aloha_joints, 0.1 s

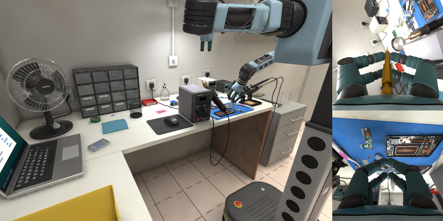R joints 63 23 -105 101 37 -71 2, 424 -35 832, 36 1 -93, -4 100 0, 0, tips 19 -8 130, 19 6 130, -19 9 131, -19 -7 131. L joints 83 84 -71 135 -93 57 -164, 459 200 1170, 55 -42 -72, -57 44 -69, 4, tips 19 10 109, 19 -11 109, -19 -6 108, -19 6 108. Torso joints 785. Base. Camera -331 857 1214, 82 -42 -39, -46 -89 -2
[1.450, 1.472, -1.233, 2.353, -1.626, 0.988, -2.856, 0.04, 0.019, 0.010, 0.109, 0.019, -0.011, 0.109, -0.019, -0.006, 0.108, -0.019, 0.006, 0.108, 1.107, 0.407, -1.840, 1.769, 0.645, -1.236, 0.029, 0.00, 0.019, -0.008, 0.130, 0.019, 0.006, 0.130, -0.019, 0.009, 0.131, -0.019, -0.007, 0.131, 0.785, 0.000, 0.000, 0.000]

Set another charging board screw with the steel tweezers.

[1.450, 1.472, -1.232, 2.353, -1.626, 0.988, -2.856, 0.00, 0.019, 0.005, 0.106, 0.021, -0.003, 0.103, -0.019, 0.000, 0.103, -0.019, 0.000, 0.103, 1.102, 0.406, -1.843, 1.767, 0.638, -1.234, 0.034, 0.00, 0.019, -0.007, 0.130, 0.019, 0.003, 0.129, -0.019, 0.004, 0.129, -0.019, -0.003, 0.129, 0.785, 0.000, 0.000, 0.000]
